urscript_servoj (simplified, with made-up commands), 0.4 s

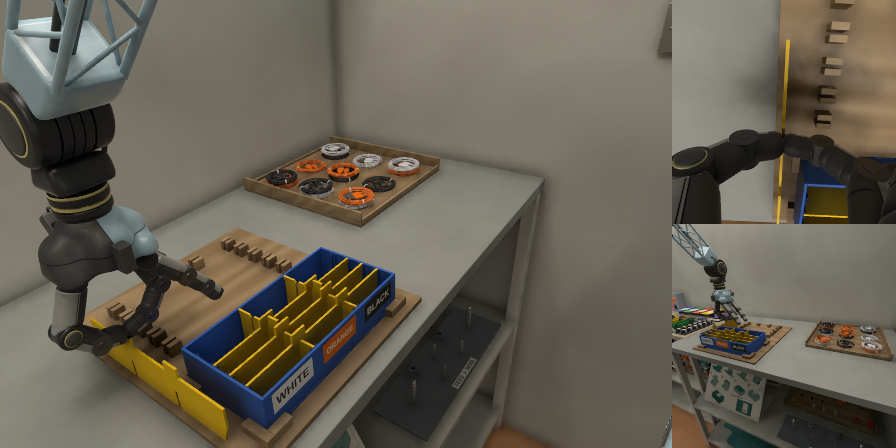R joints -45 46 -25 94 26 46 92, 699 337 939, 1 1 -100, 11 -99 -1, 0, tips 0 -11 158, 30 117 163, 0 8 160, -30 118 163. Torso joints 549. Base. Camera 180 476 1339, 62 -62 -49, -73 -68 -5
servoj([-0.7827, 0.8006, -0.4346, 1.6368, 0.4474, 0.7946, 1.6059])
rq_move(255)
set_thumb([0.000, -0.011, 0.158])
set_index([0.030, 0.117, 0.163])
set_middle([0.000, 0.008, 0.160])
set_ring([-0.030, 0.118, 0.163])
set_torso([0.549])
set_base([0.000, 0.000, 0.0000])

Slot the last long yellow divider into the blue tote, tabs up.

servoj([-0.8054, 0.7498, -0.4638, 1.6251, 0.4135, 0.8612, 1.6342])
set_thumb([0.000, -0.004, 0.154])
set_index([0.030, 0.112, 0.167])
set_middle([0.000, -0.002, 0.154])
set_ring([-0.030, 0.112, 0.167])
